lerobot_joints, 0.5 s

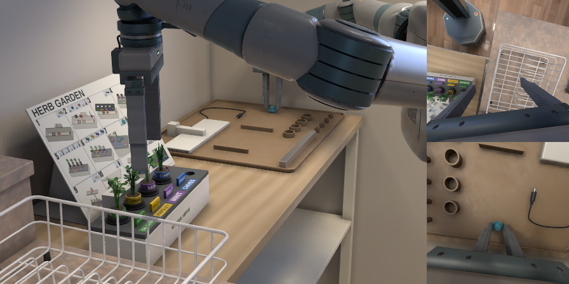R joints 95 82 -119 50 -74 72 -104, 406 -875 30, 0 -1 -100, 94 -35 0, 32. L joints 113 52 -95 86 103 -104 35, 624 397 332, 0 0 -100, 0 100 0, 128. Torso joints 719. Base. Camera 440 1409 697, 7 -94 -33, -100 -7 -2
{"right_j1.pos": 95.0, "right_j2.pos": 82.4, "right_j3.pos": -119.1, "right_j4.pos": 50.2, "right_j5.pos": -73.7, "right_j6.pos": 71.7, "right_j7.pos": -104.4, "right_grip.pos": 25, "left_j1.pos": 112.9, "left_j2.pos": 52.4, "left_j3.pos": -94.9, "left_j4.pos": 86.4, "left_j5.pos": 103.2, "left_j6.pos": -104.0, "left_j7.pos": 35.1, "left_grip.pos": 100, "t1.pos": 719.3, "forward.pos": 0.0, "left.pos": 0.0, "turn_left.pos": 0.0}

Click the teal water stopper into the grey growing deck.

{"right_j1.pos": 94.5, "right_j2.pos": 82.3, "right_j3.pos": -119.2, "right_j4.pos": 50.0, "right_j5.pos": -73.2, "right_j6.pos": 71.4, "right_j7.pos": -104.5, "right_grip.pos": 8, "left_j1.pos": 112.9, "left_j2.pos": 52.4, "left_j3.pos": -94.9, "left_j4.pos": 86.4, "left_j5.pos": 103.2, "left_j6.pos": -104.0, "left_j7.pos": 35.1, "left_grip.pos": 100, "t1.pos": 719.3, "forward.pos": 0.0, "left.pos": 0.0, "turn_left.pos": 0.0}
